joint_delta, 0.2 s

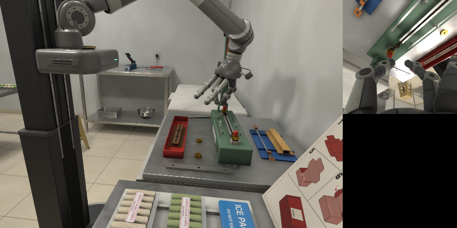R joints -35 56 -37 87 23 73 98, 623 136 138, -17 10 -98, -72 -70 5, 24, tips 0 -25 176, 30 125 157, 0 23 178, -30 125 157. Torso joints 945. Base. Camera 499 -794 366, -9 94 -32, 99 11 3

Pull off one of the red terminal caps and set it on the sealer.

R520529519423462548469499t500500500i500499501m500500500r500500500 B500500500
